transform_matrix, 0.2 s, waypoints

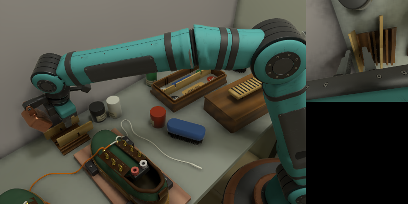R 741 478 50, 24 -3 -97, -96 11 -24, 26. Camera 128 693 629, 51 -54 -67, -75 -66 -4
matrix: -0.117 -0.964 0.240 0.741 -0.993 0.114 -0.030 0.478 0.001 -0.242 -0.970 0.050; gripper: 0.026

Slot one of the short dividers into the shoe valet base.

matrix: -0.119 -0.963 0.241 0.742 -0.993 0.115 -0.029 0.478 0.000 -0.243 -0.970 0.043
